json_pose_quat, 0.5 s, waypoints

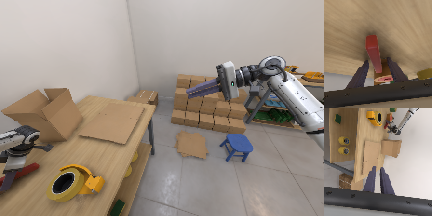R 564 -87 343, 14 87 -47, 7 47 88, 14. L 290 712 24, -43 50 -75, -76 -65 0, 60. Base. Camera 156 6 588, 78 5 -63, 7 -100 0
{"right": {"position": [0.564, -0.087, 0.343], "rotation": [0.040, 0.067, 0.855, 0.513], "gripper": 0.014}, "left": {"position": [0.290, 0.712, 0.024], "rotation": [0.147, -0.850, 0.393, 0.320], "gripper": 0.060}, "base": [0.000, 0.000, 0.000]}

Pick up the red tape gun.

{"left": {"rotation": [0.147, -0.850, 0.393, 0.319], "gripper": 0.013}}
